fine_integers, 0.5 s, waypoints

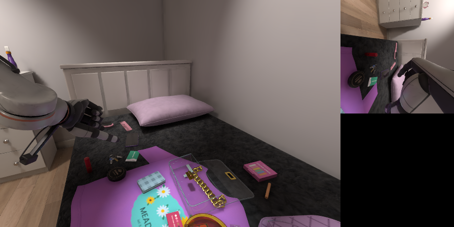R 326 503 214, 34 69 -64, -90 44 0, 69, tips 21 5 177, 21 128 178, 9 62 106, -14 57 94, -30 56 85. Camera 733 102 486, -33 87 -36, 94 34 -2
32604,50330,21425,-12375,19852,5746,6882,2140,508,17688,2098,12841,17795,859,6199,10555,-1382,5714,9405,-3047,5565,8458

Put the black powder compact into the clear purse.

32640,50335,8785,-12365,19845,5750,6900,2066,466,17681,2094,12807,17859,859,6133,10570,-1469,5678,9382,-2936,5535,8445
